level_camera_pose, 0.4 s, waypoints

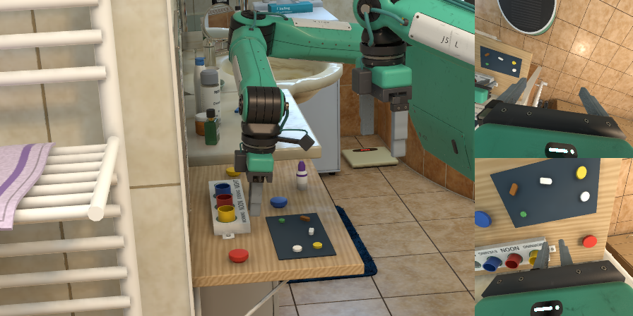R 4 594 1413, -11 99 0, 8 1 -100, 21. L 210 381 1167, 0 100 0, 23 0 -97, 110. Camera 661, -2 33 94, 100 5 0
R501648603489599500508501400021 L552595542500600500523500403110

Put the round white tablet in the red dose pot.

R520653586489599500508501400030
